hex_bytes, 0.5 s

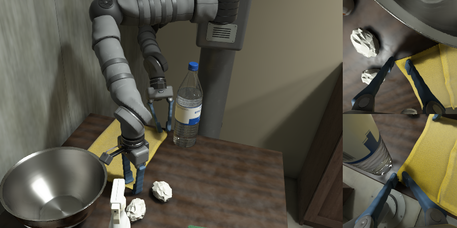R 20 703 967, 18 78 -60, -96 -1 -30, 14. L -68 706 679, 0 100 0, -60 0 80, 34. Camera 1464, 4 55 84, 100 -7 0

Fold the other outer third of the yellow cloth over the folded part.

7FE88681C8037F67FFF4F7F888F81D7FD8047F0F39
